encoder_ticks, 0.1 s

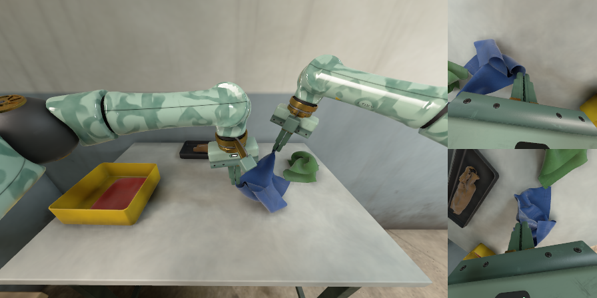R joints 123 34 -93 75 140 -104 -73, 634 -172 1001, 12 23 -97, -51 -82 -26, 2. L joints 123 9 -94 87 133 -99 111, 532 -31 956, 11 -10 -99, -6 99 -11, 2. Torso joints 188. Base. Head 0 32. Camera 226 0 1243, 85 0 -52, 0 -100 0
3446,2431,995,2907,3638,865,1218,2,3444,2156,979,3036,3557,917,3314,2,188,0,0,2048,2048,2407

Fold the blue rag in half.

3468,2444,991,2940,3648,872,1277,2,3453,2184,1003,3068,3558,899,3256,0,188,0,0,2048,2046,2407
